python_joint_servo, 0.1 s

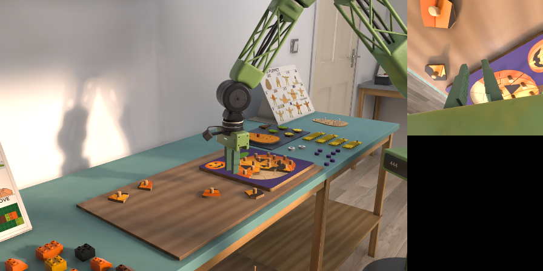R joints 4 39 110 0 31 -18, 805 -52 50, 0 0 -100, 25 -97 0, 25. Torso joints 557. Base. Camera 1195 1026 497, -26 -93 -28, -96 27 0
arm.servo_j([0.068, 0.683, 1.920, -0.007, 0.542, -0.310])
arm.gripper.move(0.025)
torso.move(0.557)
base.move(0.000, 0.000, 0.000)

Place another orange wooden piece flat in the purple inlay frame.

arm.servo_j([0.027, 0.720, 1.820, 0.008, 0.600, -0.334])
